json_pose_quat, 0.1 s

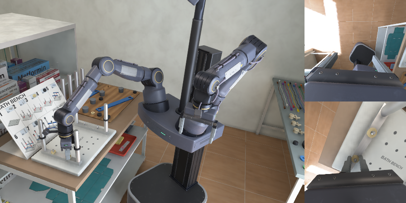R 627 -139 777, 0 0 -100, -41 -91 0, 23. L 299 348 1065, 0 0 -100, 43 -90 0, 110. Base. Camera 966 808 1618, -60 -65 -47, -76 64 8
{"right": {"position": [0.627, -0.139, 0.777], "rotation": [0.001, 0.977, -0.211, 0.000], "gripper": 0.023}, "left": {"position": [0.299, 0.348, 1.065], "rotation": [0.001, -0.976, -0.220, -0.001], "gripper": 0.110}, "base": [0.000, 0.000, 0.000]}

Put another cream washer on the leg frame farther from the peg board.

{"right": {"position": [0.627, -0.138, 0.774], "rotation": [0.001, 0.977, -0.211, 0.001], "gripper": 0.000}, "left": {"rotation": [0.002, -0.976, -0.220, -0.001]}}
